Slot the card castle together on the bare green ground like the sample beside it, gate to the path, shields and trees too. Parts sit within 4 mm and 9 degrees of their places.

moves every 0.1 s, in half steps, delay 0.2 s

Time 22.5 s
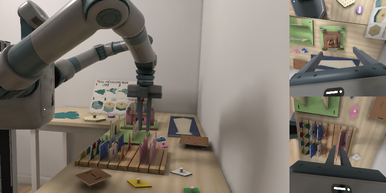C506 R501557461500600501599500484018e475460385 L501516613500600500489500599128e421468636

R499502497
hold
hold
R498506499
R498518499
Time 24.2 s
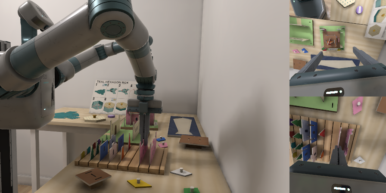C506 R502569460500600500599500483002e478465386 L501516613500600500489500599128e421468636

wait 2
R497486497
R497470497
R498438499
R496412505500502500500
R493388523500512500500e474442517
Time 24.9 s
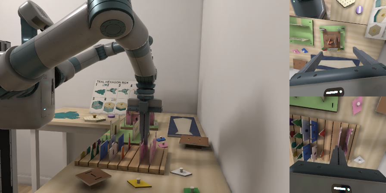C506 R502567460500600500599500483002e477464385 L502516613500600500489500599128e421468636

R486380544500524500500e475430538
R479394577500542500500e485426573
R470418604500554500500e495432599
R466452623500566500500e504442623
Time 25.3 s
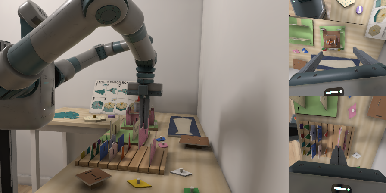C506 R501549464500600500597500474002e472452390 L501516613500600500489500599128e421468636

R463476633500570500500e504450636
R462492635500572500500e501460644
R462498635502574501500e494466645
R462500635503574499500
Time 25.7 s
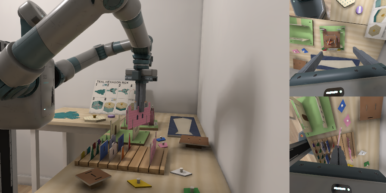C506 R495540485500600499580499440002e472442412 L501516613500600500489500599128e421468636

R462498635503574499500
R462498635501574498500
R462498635501574498500
R462498635503572499500
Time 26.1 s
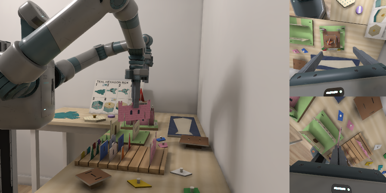C506 R489540509500600499547499412002e469437437 L501516613500600500489500599128e421468636

R463500631503570499500
R466512615502562501500
R474526592502552501500e490532594
R482536561503534499500e505538561
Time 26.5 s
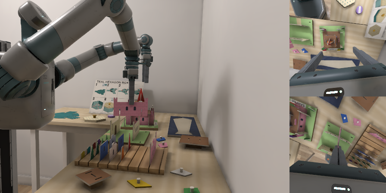C506 R483541532500600499506499400002e463437460 L501516613500600500489500599128e421468636

R489536534503520499500e519538532
R494524513e517526514
hold
hold
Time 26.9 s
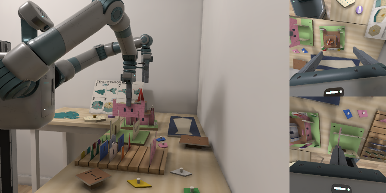C506 R480546543500600499486499401002e463441468 L501516613500600500489500599128e421468636

L496498499
hold
hold
R501498496
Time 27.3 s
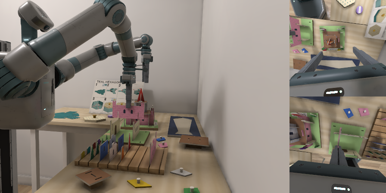C506 R480547543500600500485500401002e464442468 L501516613500600500489500599128e421468636

R502500494
R504504495
R501508496
R499512496
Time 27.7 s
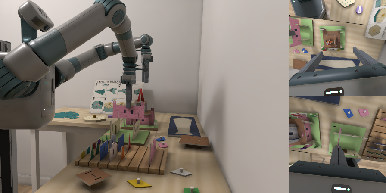C506 R481548543500600500485500401002e464443468 L501516613500600500489500599128e421468636

R499512497
R497512497
R497512497
R497512497
